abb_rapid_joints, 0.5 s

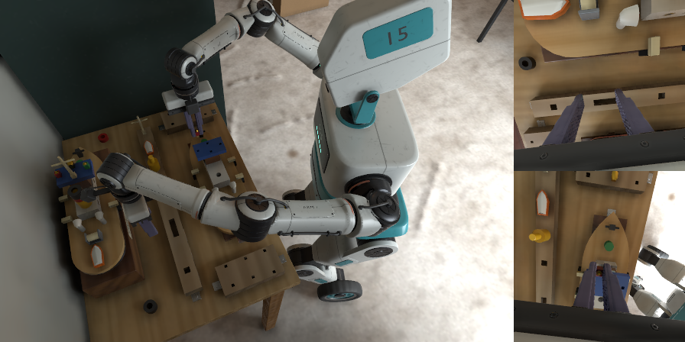R joints 122 17 -106 72 -59 95 -58, 504 -87 183, -1 -1 -100, -94 -34 1, 12. L joints 109 11 -107 34 -69 98 -136, 623 190 137, -1 0 -100, 38 -92 0, 56. Torso joints 230. Base. Camera 346 599 1011, -2 -54 -84, -100 4 0
T_ROB_R: MoveAbsJ [122.0,16.6,-105.9,72.2,-59.3,94.7,-57.6], vmax, fine, tool0;
T_ROB_R: g_MoveTo 11.9;
T_ROB_L: MoveAbsJ [108.7,11.4,-107.0,34.5,-68.6,98.1,-135.6], vmax, fine, tool0;
T_ROB_L: g_MoveTo 56.3;
Set_torso [229.8];
Set_base [0.0,0.0,0.0];

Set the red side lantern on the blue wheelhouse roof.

T_ROB_R: MoveAbsJ [121.7,9.5,-104.1,65.9,-58.3,96.0,-55.9], vmax, fine, tool0;
T_ROB_R: g_MoveTo 0.0;
T_ROB_L: MoveAbsJ [108.7,11.4,-107.0,34.6,-68.6,98.1,-135.6], vmax, fine, tool0;
Set_base [-0.1,0.0,0.0];
